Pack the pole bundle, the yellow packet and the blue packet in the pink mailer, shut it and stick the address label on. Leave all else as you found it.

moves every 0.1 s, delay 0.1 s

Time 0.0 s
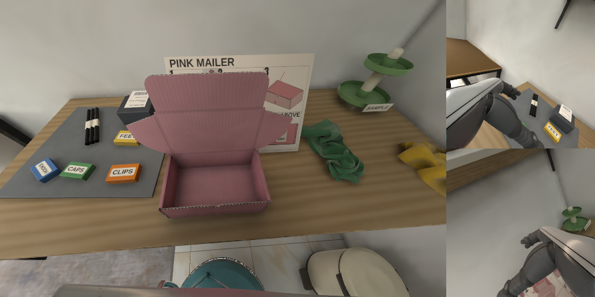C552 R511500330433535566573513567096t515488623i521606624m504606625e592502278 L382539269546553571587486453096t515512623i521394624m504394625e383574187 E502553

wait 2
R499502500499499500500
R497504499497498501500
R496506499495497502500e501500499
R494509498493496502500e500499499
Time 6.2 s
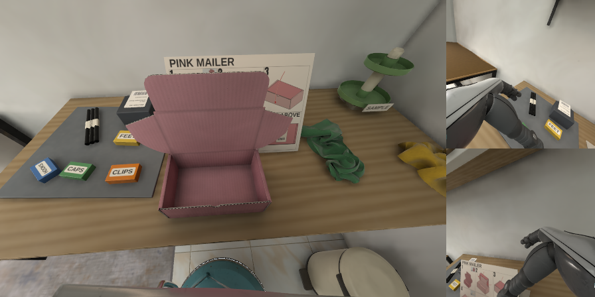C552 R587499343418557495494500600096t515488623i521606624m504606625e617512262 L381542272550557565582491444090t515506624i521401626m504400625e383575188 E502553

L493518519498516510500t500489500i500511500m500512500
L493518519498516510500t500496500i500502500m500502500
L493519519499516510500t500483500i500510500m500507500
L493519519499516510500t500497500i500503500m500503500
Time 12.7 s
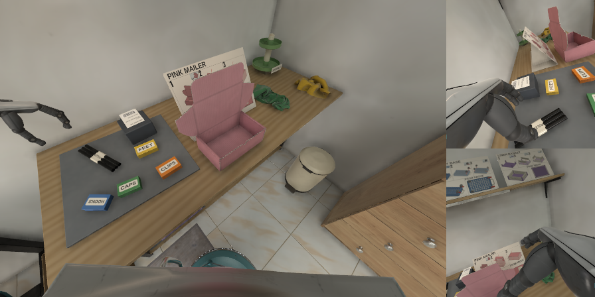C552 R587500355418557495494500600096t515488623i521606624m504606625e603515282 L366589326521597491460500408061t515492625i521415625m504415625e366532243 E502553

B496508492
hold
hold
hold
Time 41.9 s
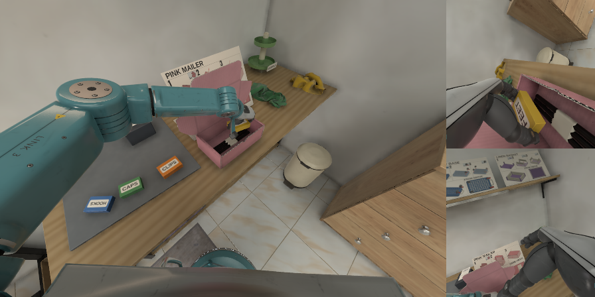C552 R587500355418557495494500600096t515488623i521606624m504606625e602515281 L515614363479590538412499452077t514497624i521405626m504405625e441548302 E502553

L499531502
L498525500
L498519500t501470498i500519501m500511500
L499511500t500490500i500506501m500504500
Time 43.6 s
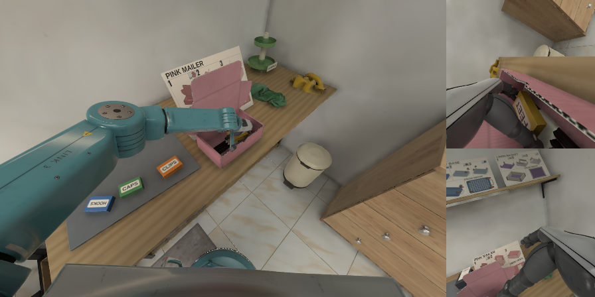C552 R587500355418557495494500600096t515488623i521606624m504606625e602515281 L515629364479590538412500453096t515510624i521397625m504396625e446559300 E502553

L497460498500499500500t500490500i500511500m500509500
L491456493499498499500t500487500i500514500m500512500e480471505
L478467483498496497500t500489500i500506500m500512500e463476502
L465483473497493495500i500505500m500505500e451488498
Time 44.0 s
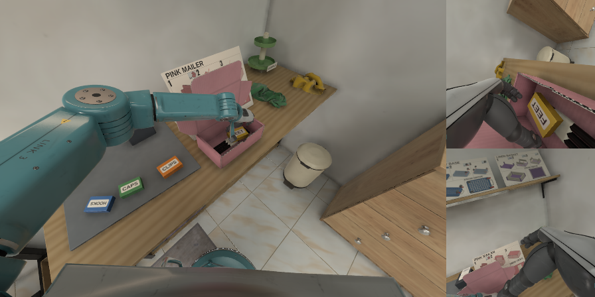C552 R587500355418557495494500600096t515488623i521606624m504606625e602515281 L514614363479590538413501451079t515500624i521408625m504405625e440549302 E502553

L458493469496492494500t500498500m500500501e446496493
L457495468495492493500t500493500i500506500m500501500e447499489
L457496467495491493500t500499500i500501500m500503500e449501485
L457497467495491494500
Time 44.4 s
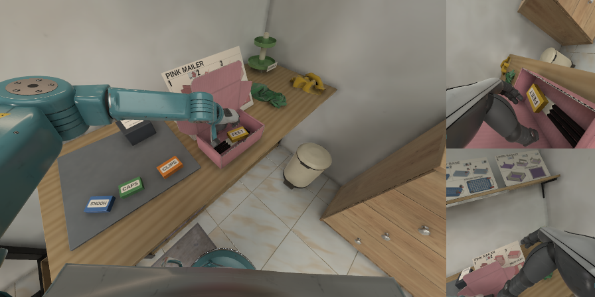C552 R587500355418557495494500600096t515488623i521606624m504606625e602515281 L498608350484593532418506442067t515493624i521413625m504410626e418546300 E502553

L457498468495492494500
L456498468495491493500
L455499469495491493500
L454500471495491493500e455499463
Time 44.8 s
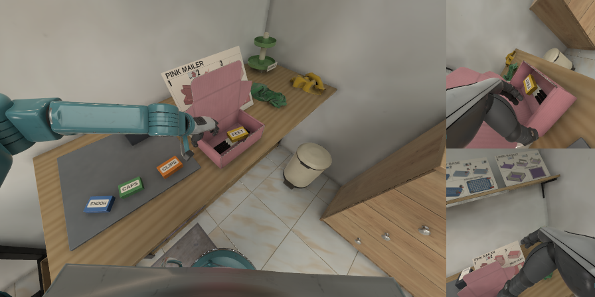C552 R587500355418557495494500600096t515488623i521606624m504606625e602515281 L480606335490597524427510432065t515493624i521413625m504413625e397547289 E502553

L453502473494491492500e456497457
L451504475493491492500
L449507479493490491500
L449508483493490490500
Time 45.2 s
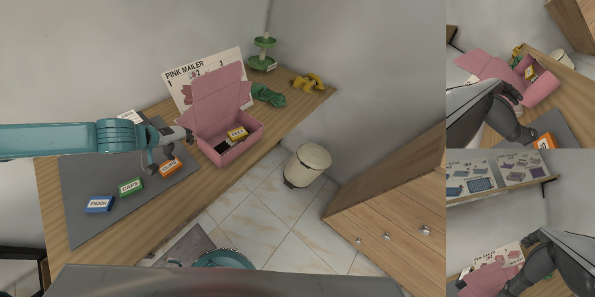C552 R587500355418557495494500600096t515488623i521606624m504606625e602515281 L460607323499599516438512422065t515493624i521413625m504413625e378547271 E502553

L449509484492489490500
L449509483493488490500
L450509479493488490500
L451507477494487491500
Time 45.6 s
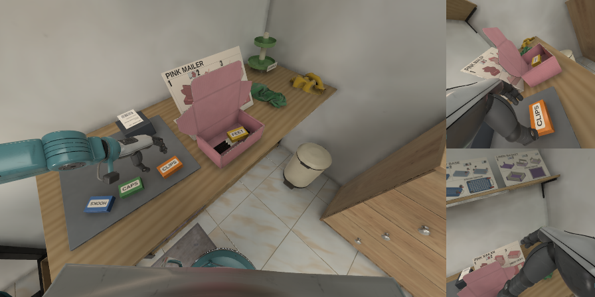C552 R587500355418557495494500600096t515488623i521606624m504606625e602515281 L438611315513599507454512412065t515493624i521413625m504413625e366545246 E502553

L453506475494487492500
L454506473494487492500
L454505471494486492500e503490451
L454505470495486492500
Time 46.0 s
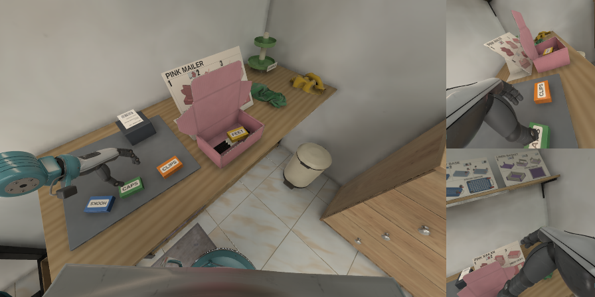C552 R587500355418557495494500600096t515488623i521606624m504606625e602515281 L418613304525597502474509404065t515493624i521413625m504413625e364541223 E502553

L455504471495486492500
L455505471494486493500e510494463
L461504474495488494500
L470503479496491495500
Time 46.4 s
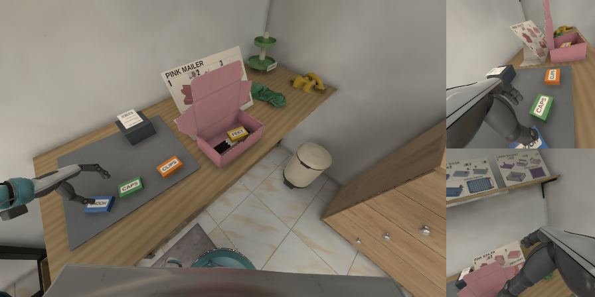C552 R587500355418557495494500600096t515488623i521606624m504606625e602514281 L399615291536593501496503400065t515493624i521413625m504413625e367536205 E502553

L483502488498495497500
hold
hold
L500500500
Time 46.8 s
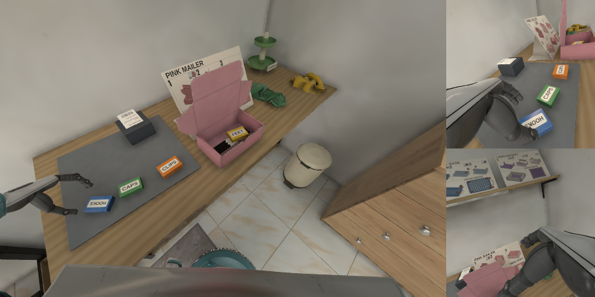C552 R587500355418557495494500600096t515488623i521606624m504606625e602514281 L391616285540591502505500400065t515493624i521413625m504413625e370538197 E502553

hold
L500502500
L502511500
L504522501
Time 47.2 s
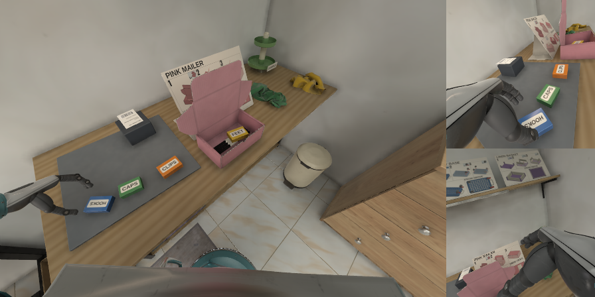C552 R587500355418557495494500600096t515488623i521606624m504606625e602514281 L391617285540592502504500400065t515493624i521413625m504413625e370538197 E502553

L505526501
L504525500
L504521500500500499500
L503517500
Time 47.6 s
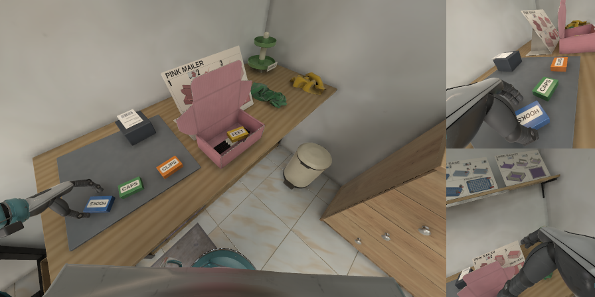C552 R587500355418557495494500600096t515488623i521606624m504606625e602514281 L393627285541591502504500400065t515493624i521413625m504413625e368541202 E502553

L501510500
hold
hold
Lt500497500i500504500m500503500
Lt500495500i500506500m500505500
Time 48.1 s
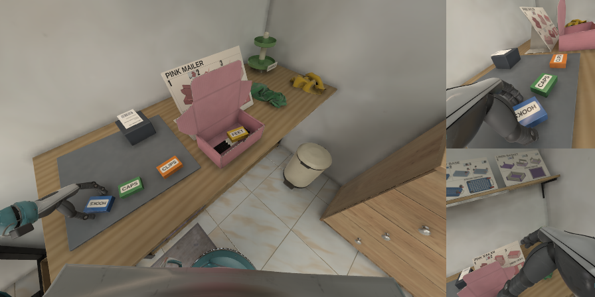C552 R587500355418557495494500600096t515488623i521606624m504606625e602514281 L393631285541591502504500400065t515493624i521413625m504413625e367543204 E502553

Lt500495500i500506500m500505500
Lt500495500i500506500m500505500
Lt500495500i500505500m500505500
Lt500496500i500505500m500505500
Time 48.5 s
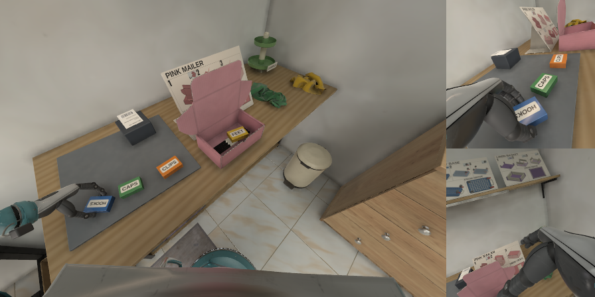C552 R587500355418557495494500600096t515488623i521606624m504606625e602514281 L393631285541591502504500400052t515487624i521421625m504419625e367543204 E502553

Lt500496500i500505500m500505500
Lt500501500i500499500m500505500
Lt500499500i500499500m500501500
Lt501485498i499508499m500504499
Lt502470494i499518497m500508498
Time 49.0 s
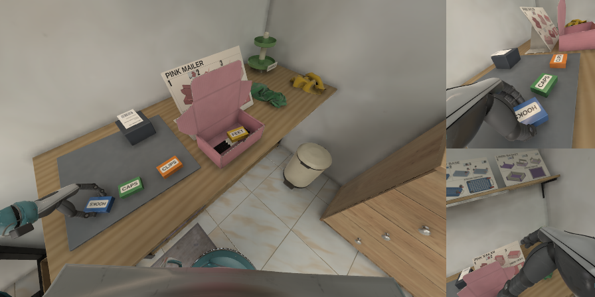C552 R587500355418557495494500600096t515488623i521606624m504606625e602514281 L393631285541591502504500400048t515487624i521422625m504424626e367543204 E502553

Lt503462489i499524494m500513496
hold
Lt503463488i500526493m500515495
hold
hold
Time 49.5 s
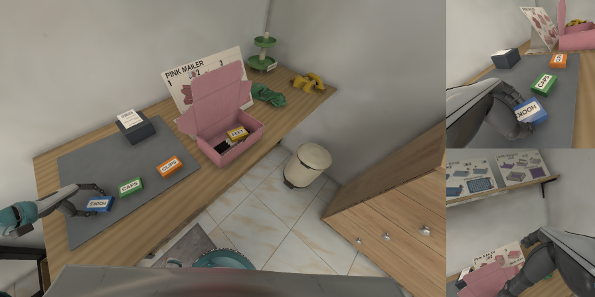C552 R587500355418557495494500600096t515488623i521606624m504606625e602514281 L393631285541591502504500400042t516482624i521425625m504424625e367543204 E502553

hold
L500494500
L500487500
L501480500
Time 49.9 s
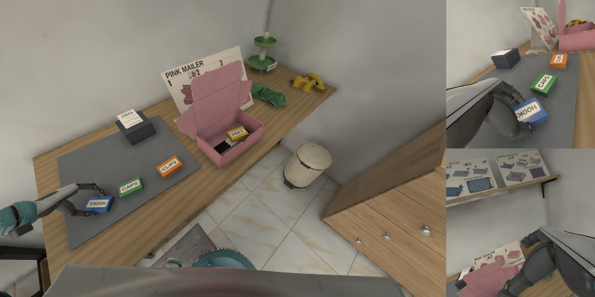C552 R587500355418557495494500600096t515488623i521606624m504606625e602514281 L393630285541591502504500400042t515482624i522425625m504424625e368543204 E502553

L501474500
L500475500
L500480499
L500489500
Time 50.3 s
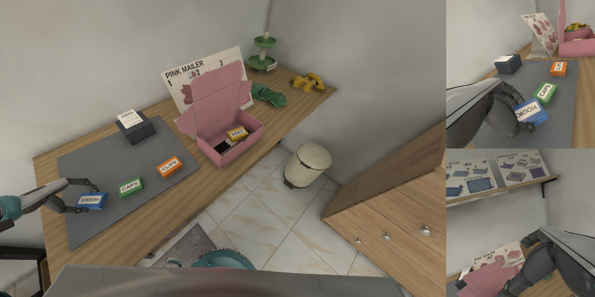C552 R587500355418557495494500600096t515488623i521606624m504606625e602514281 L393620285541591502504500400042t515482624i522425625m504424625e369538200 E502553

hold
hold
L500500500
L502499501
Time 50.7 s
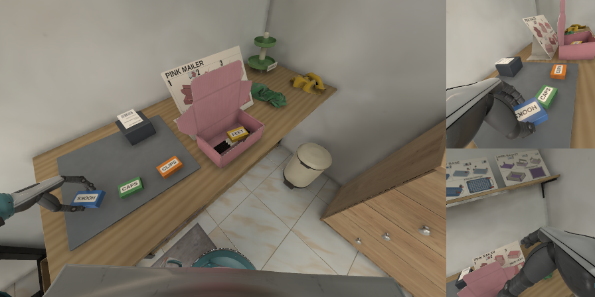C552 R587500355418557495494500600096t515488623i521606624m504606625e602514281 L393617285541591502504500400042t515482624i522425625m504424625e369537199 E502553

L514500508
L528501516499501501500
L535501520499502500500e490494533
L538501521e492510526
